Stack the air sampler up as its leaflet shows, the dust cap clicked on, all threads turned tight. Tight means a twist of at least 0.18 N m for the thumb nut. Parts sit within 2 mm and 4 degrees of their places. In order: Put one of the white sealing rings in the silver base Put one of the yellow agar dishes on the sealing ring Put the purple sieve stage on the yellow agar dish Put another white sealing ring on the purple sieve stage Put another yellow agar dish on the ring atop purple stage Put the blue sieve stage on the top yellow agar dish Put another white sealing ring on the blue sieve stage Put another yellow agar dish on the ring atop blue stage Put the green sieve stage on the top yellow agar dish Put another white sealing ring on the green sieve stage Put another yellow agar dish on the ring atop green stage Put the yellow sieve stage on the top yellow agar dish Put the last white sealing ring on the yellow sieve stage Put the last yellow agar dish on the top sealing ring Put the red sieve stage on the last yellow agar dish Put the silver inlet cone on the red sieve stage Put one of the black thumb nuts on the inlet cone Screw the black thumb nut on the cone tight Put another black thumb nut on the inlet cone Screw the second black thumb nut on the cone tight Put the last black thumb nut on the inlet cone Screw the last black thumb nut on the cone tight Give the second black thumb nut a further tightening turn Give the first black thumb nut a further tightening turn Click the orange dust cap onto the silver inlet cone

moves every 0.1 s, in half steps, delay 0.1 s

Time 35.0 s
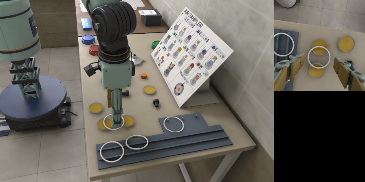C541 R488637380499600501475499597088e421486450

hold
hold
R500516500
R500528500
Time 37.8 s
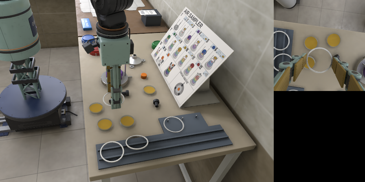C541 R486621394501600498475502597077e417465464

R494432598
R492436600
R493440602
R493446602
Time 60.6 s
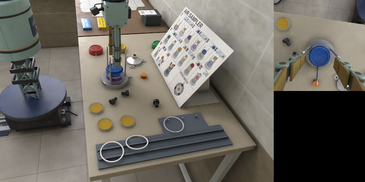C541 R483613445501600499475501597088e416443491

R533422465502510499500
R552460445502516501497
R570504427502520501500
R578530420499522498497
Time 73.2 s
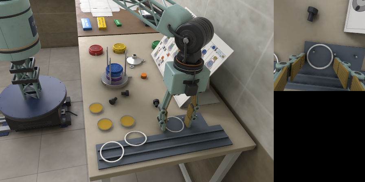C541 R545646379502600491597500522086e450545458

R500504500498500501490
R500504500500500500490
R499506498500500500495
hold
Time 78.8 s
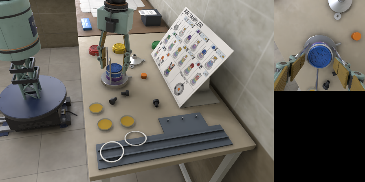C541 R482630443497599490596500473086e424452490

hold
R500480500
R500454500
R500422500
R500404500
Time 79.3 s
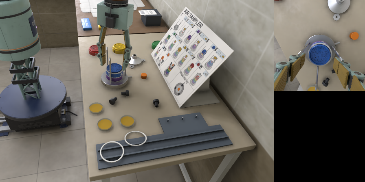C541 R482621443497599490596500473086e421447492

R498394494502494499500
R494396487502482501500
R491428471502462501500
R489460457502446501482
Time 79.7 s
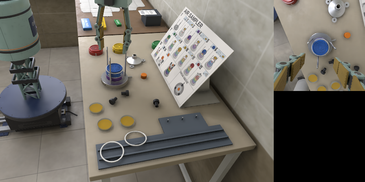C541 R481603441499600490598499481086e413438496

R486490448504436501500
R484506446504434501500
R485512448502432501500
R484512446502432501500
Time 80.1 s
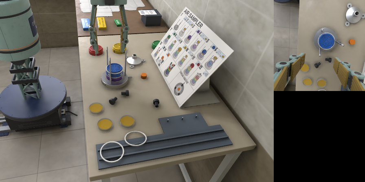C541 R478601430502600494595500532086e407438489

R483512449502432501500
R484514446501432502500
R484514446501430502500
R484512446501428502500
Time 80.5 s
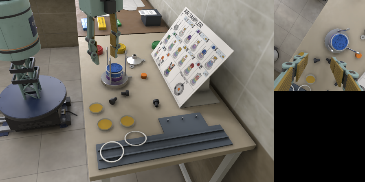C541 R475604419503600497568500574068e406442481

R483514444501428502500
R483516444501428502500
R483524444499428502500
R483542444499428502500
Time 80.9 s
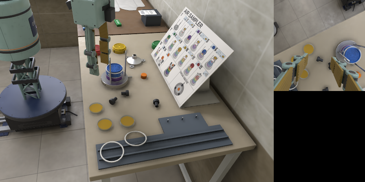C541 R472606409502600500528499596068e405446474

R485566450499434502500
R487588458499444502500
R491602469497460503500
R494606481496474501500
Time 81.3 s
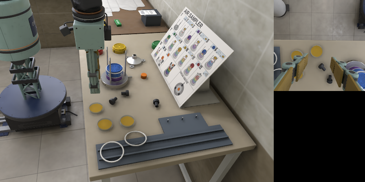C541 R469621399500600502484498599068e408456464

R497590490496488499500
R498566499498496499500
R500538500
R500516500498500499500
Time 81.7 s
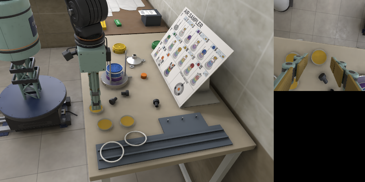C541 R468638397499600501475499597068e413468456

hold
hold
R502504499
R502514499
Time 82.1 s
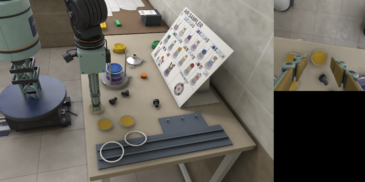C541 R468638397500600500475500597068e413468457

R502526499
R500532500
R501528502
R501518502
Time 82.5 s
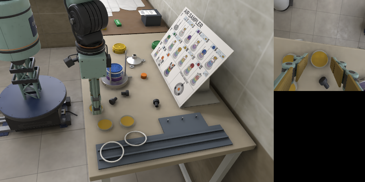C541 R468643397500600500475500597068e414471455

R500510500
R500506500
R500506500
hold
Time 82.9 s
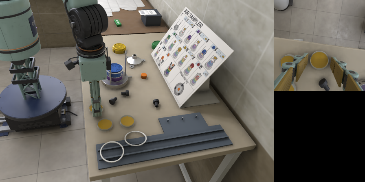C541 R468646397500600500475500597068e415473455

R500502500
R500500500500500500483
hold
hold
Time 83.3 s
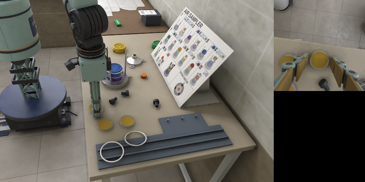C541 R468646397500600500475500597061e415473455

hold
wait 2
R500478500500500500496
R500452500
R501418504
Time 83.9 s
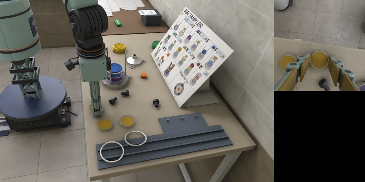C541 R468644397500600500475500597054e414470456

R503400511
R507392525
R511392536
R515404552
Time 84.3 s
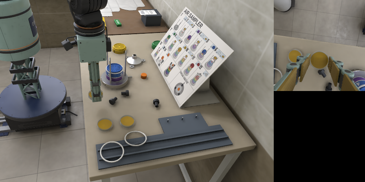C541 R469626400501600499476501597054e410460462

R519410565
R524422580
R525434591
R529446598
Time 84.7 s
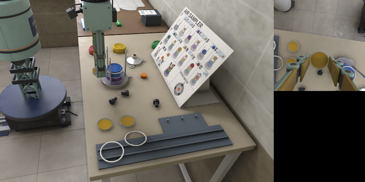C541 R473605415501600499476501597054e407443479

R530458602
R531478603
R530502600
R525546578
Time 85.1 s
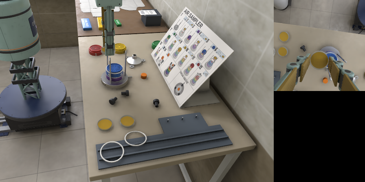C541 R479598433500600498476502597054e407437489

R517584551
R507610525
R503610510
R500586500
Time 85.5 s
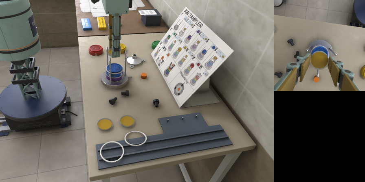C541 R483612445499600500476500597054e416443492

R498560499
R498528501
hold
R500500500
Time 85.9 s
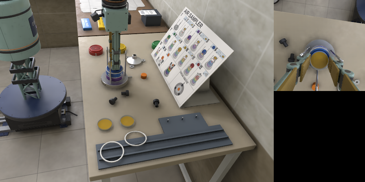C541 R482625445500600500475500597054e421450487

R500500500
R500502500
R500504500
R500506500
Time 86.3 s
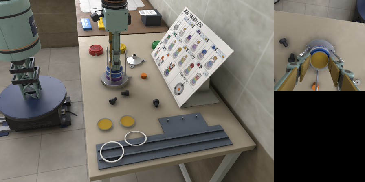C541 R482626445500600500475500597054e421450487

R500510500
R500510500
R500508500
R500506500
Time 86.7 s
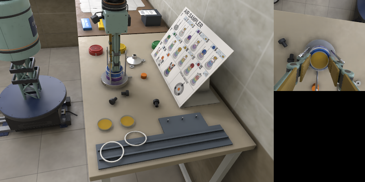C541 R482628445500600500475500597054e422451487

hold
hold
R500500500
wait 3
R500500500500500500510
hold
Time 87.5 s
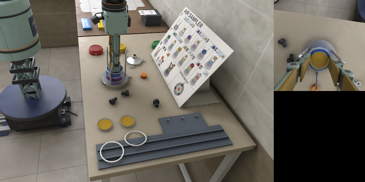C541 R482628445500600500475500597054e422451487

hold
hold
hold
hold
R502480499
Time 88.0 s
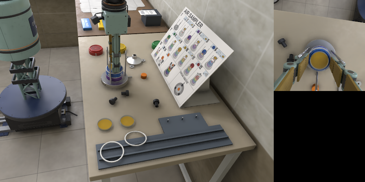C541 R482628445500600500475500597064e422451487

R502456499
R500422500
R501404504
R511396516500506500500
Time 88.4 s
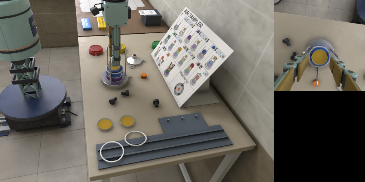C541 R483614445500600500475500597064e416443491

R522410533501512502500
R540450557501518502500
R553488578501524502530
R563514592501530502500
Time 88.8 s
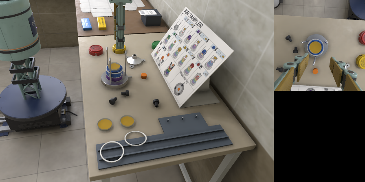C541 R490602455500600499488501599064e415438500

R563524594502530501500
R563528592502530499500
R563530592501530498500
R563526594501530498500
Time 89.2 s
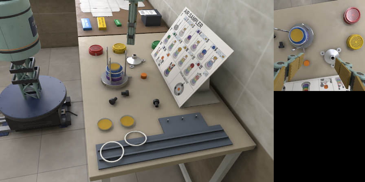C541 R503607474499600499510501600094e425442510

R563526592501530498500
R563528592501530498500
R563528592503530497500
R563526592503530497500
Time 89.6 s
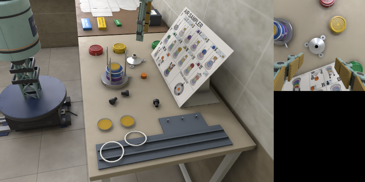C541 R514612491499600499529502596094e432446518

R563528592503530497500
R563526594501528498500
R561530592501528498500
R560538589501528498500
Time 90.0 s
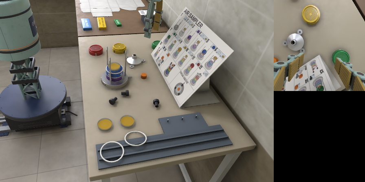C541 R529618512499600499551502586094e444454531

R556550581503528497500
R547570565503522497500
R533584549501514498500
R518578526501508498500
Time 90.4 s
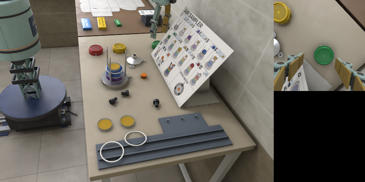C541 R538629526498600499563502577094e451463538

R507558510
R499528498
hold
hold
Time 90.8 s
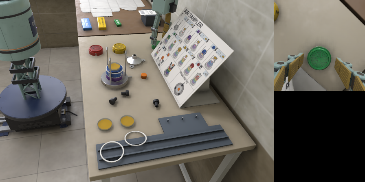C541 R539639528499600500565501576094e457471539

R500498500501500498500
hold
R500500500
R500502500
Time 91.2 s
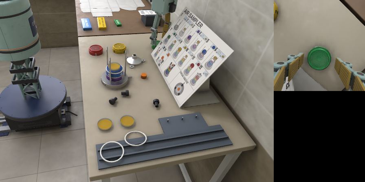C541 R539638528500600500565500576094e457470539

R500514500
R500526500
R500532500
R500524500
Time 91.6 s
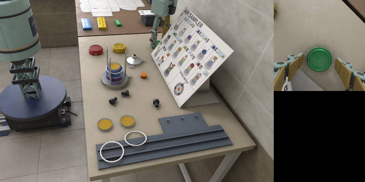C541 R539642528500600500565500576094e458472538

R500516500
R500512500
R500510500
R500506500
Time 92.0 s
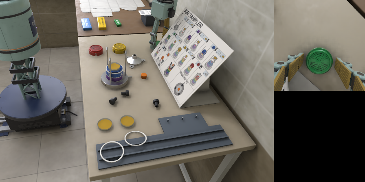C541 R539646528500600500565500576094e460475538

hold
R500500500500500500478
hold
hold
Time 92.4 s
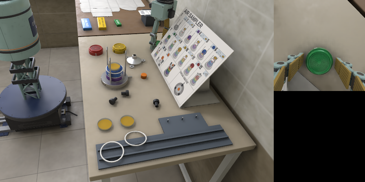C541 R539646528500600500565500576090e460475538

hold
hold
hold
R500500500500500500494
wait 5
R500480500
R499454498
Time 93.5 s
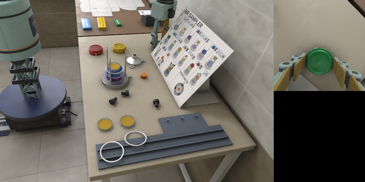C541 R539646528500600500565500576077e460475538

R497420497
R495402491500498500500
R489392483501494502500
R481394472501490502500
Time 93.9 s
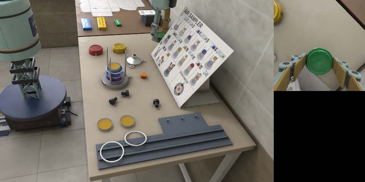C541 R539629527501600500565499576077e454466538

R472402460501486502500
R464408448501484502500
R456422436499480502500
R451434427499476504500
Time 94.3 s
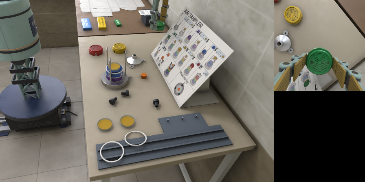C541 R531608516501600500554499584077e440449533

R444448419499474504500
R443456415499472502500
R440464411499472502500
R440468410499472502500
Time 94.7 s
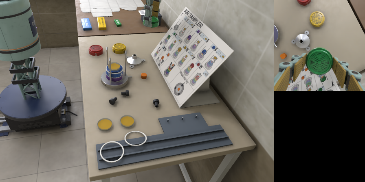C541 R520598499501600500537499593077e429441525

R439474408499470502500
R438478410499470502500
R438482410499470502500
R437484408499470502500
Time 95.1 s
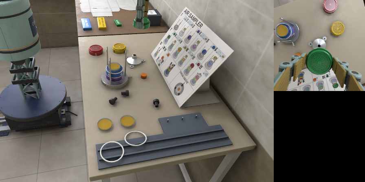C541 R507593481501600501516499599077e420436515

R437490406499470502500
R437494406496470501500
R437500408496470501500
R438506410496472501500
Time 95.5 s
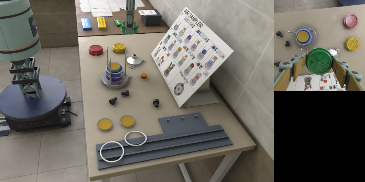C541 R494592462501600501494499600077e412434506

R443528415497474503500
R450554425499476502500
R466582448499482502500
R478600469496490501500
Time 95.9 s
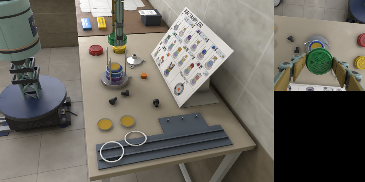C541 R484602446500600502477498597077e411438494

R490608488
R498604499
R501582502
R501556502
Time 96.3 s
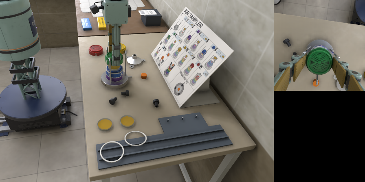C541 R482621445499600500476500597077e418446489

R501526502
hold
hold
hold
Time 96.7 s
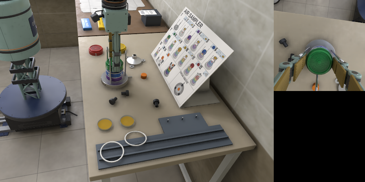C541 R482626445500600500476500597077e421450488

R500504500
R500506500
R500510500
R500510500
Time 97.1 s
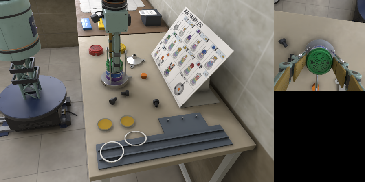C541 R482627445500600500476500597077e421450487

R500510500
R500506500
hold
hold
R500502500500500500511
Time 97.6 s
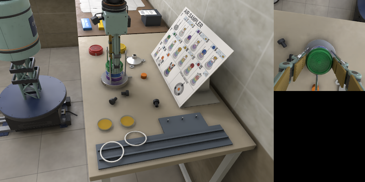C541 R482628445500600500476500597077e422451487

hold
hold
hold
hold
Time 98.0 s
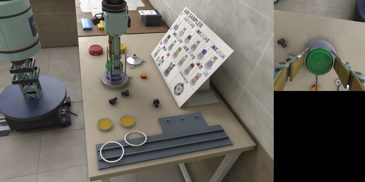C541 R482629445500600500476500597088e422451487

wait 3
R500478500
R500450500
R500414500
R501400496
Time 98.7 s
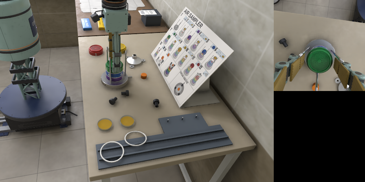C541 R482624445500600500476500597088e420449488

R506406479502510499500
R513432459501524498500
R523480430503538495500
R529514410502550493497
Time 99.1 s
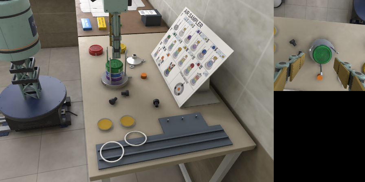C541 R484605439502600500486501599088e412441489

R533538394502558491500
R534542390497560489500
R534540390492560488500
R534540390492562488500
